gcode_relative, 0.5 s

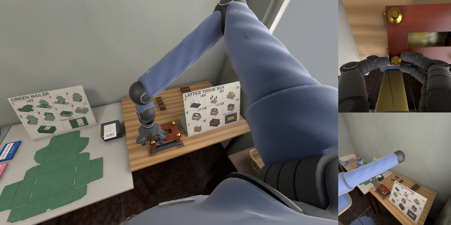R 501 -57 928, 0 0 -100, -11 -99 0, 24, tips 0 -24 159, 15 23 160, -15 22 160. Base. Head -19 48. Camera 132 -30 1588, 63 -22 -75, -33 -94 0

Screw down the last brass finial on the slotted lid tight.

G91 G1 X-1.7 Y-2.3 Z-0.2 A-0.3 B-0.5 C50.8 S24.2
